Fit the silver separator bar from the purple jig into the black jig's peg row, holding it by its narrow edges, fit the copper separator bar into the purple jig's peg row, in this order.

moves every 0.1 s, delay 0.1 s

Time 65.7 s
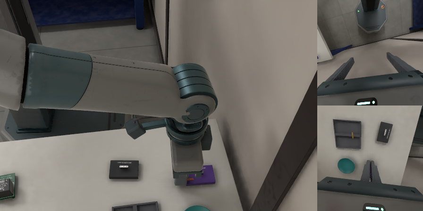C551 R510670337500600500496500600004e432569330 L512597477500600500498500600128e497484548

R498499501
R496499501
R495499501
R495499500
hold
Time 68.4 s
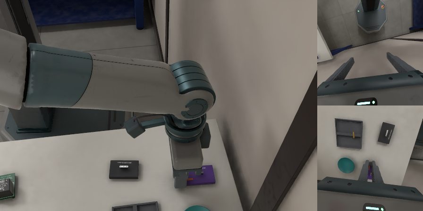C551 R510671337500600497493503600011e432570330 L512597477500600500498500600128e497484548

hold
hold
hold
hold
R499498500500500500497
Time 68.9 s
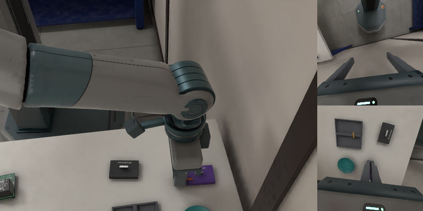C551 R510671337500600497493503600004e432570330 L512597477500600500498500600128e497484548

hold
hold
R499499501500500500509
hold
hold
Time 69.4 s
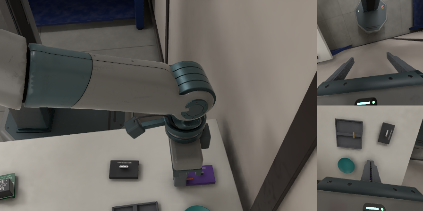C551 R510671337500600497493503600004e432570330 L512597477500600500498500600128e497484548

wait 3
R497498501
R496498501
R496498500
hold
hold
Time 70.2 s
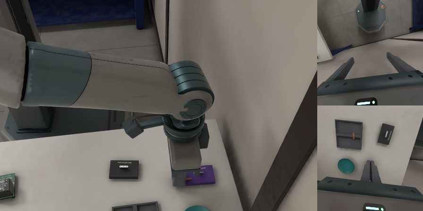C551 R509670337500600497493503600004e432568330 L512597477500600500498500600128e497484548

R498499501
hold
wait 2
R499498501500500499510
R499498501500500499508
hold
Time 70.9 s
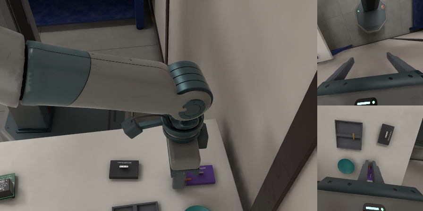C551 R509671337500600497493503600012e432567330 L512597477500600500498500600128e497484548

hold
R500499501
R502499501
R503499501
hold
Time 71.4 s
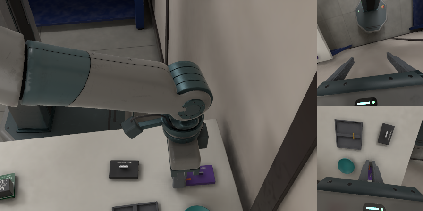C551 R510671337500600497493503600012e432568330 L512597477500600500498500600128e497484548

hold
hold
hold
R499499501499500500496
hold
hold
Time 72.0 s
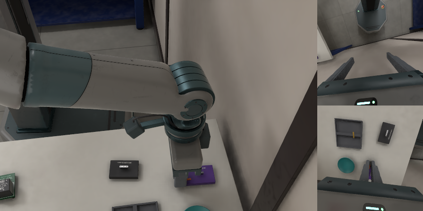C551 R510671337500600496493504600005e432570330 L512597477500600500498500600128e497484548

R498498500
hold
hold
hold
R499499501
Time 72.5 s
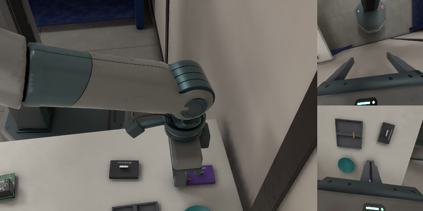C551 R510671337500600496493504600005e432569330 L512597477500600500498500600128e497484548

hold
hold
R499498501500500500497
hold
hold
hold
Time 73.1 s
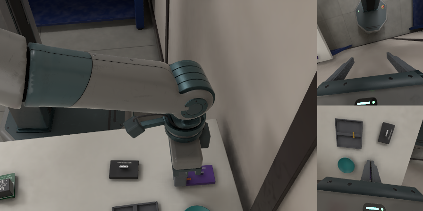C551 R510671337500600496493504600003e432569330 L512597477500600500498500600128e497484548

hold
R499499501500500500507
hold
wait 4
R498496500
R499494500
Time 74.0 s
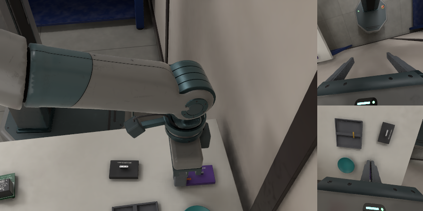C551 R510671337500600496493504600004e432570330 L512597477500600500498500600128e497484548

R500491501
R502489502
R505487503
R509488505
R512491506
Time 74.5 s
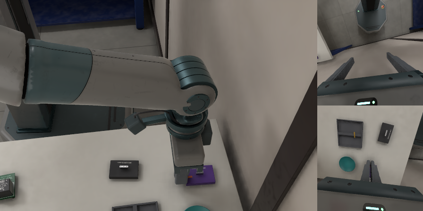C551 R512667337500600496493504600004e432569330 L512597477500600500498500600128e497484548

R513494507
R512496507
R509497506
R506499505
hold
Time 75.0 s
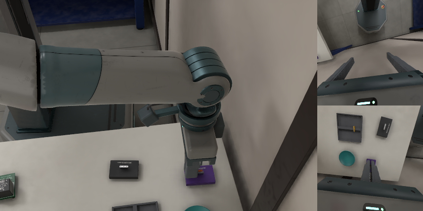C551 R516666339500600497493503600004e434576331 L512597477500600500498500600128e497484548

hold
hold
R499499501
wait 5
R499499501
R499501501
R499502501
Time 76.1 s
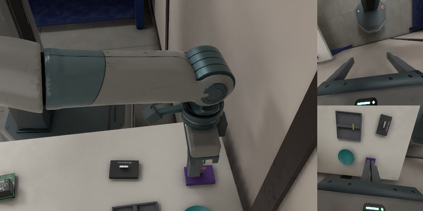C551 R517666340500600496493504600004e435578332 L512597477500600500498500600128e497484548

R499502501
R499501501
R499501501
R499501501
hold
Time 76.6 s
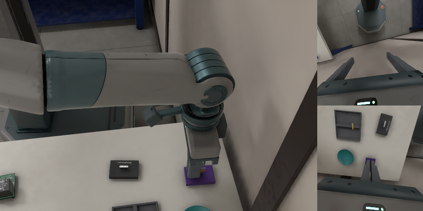C551 R517668340500600496493504600004e435579332 L512597477500600500498500600128e497484548

R499500501
hold
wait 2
R499500501
R499502501
hold
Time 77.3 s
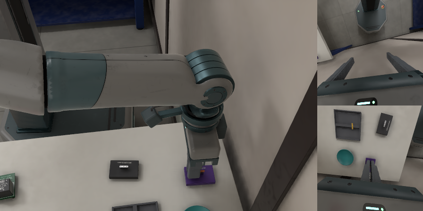C551 R517668340500600496493504600004e435579332 L512597477500600500498500600128e497484548

R499502501
hold
hold
hold
R499499500500500500510
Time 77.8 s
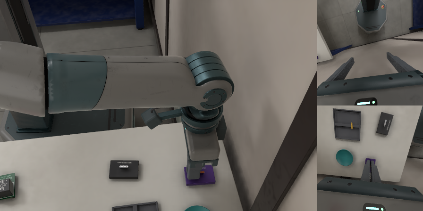C551 R517669340500600496493504600004e435580332 L512597477500600500498500600128e497484548

hold
hold
hold
R498498501
R498496501
R498493501
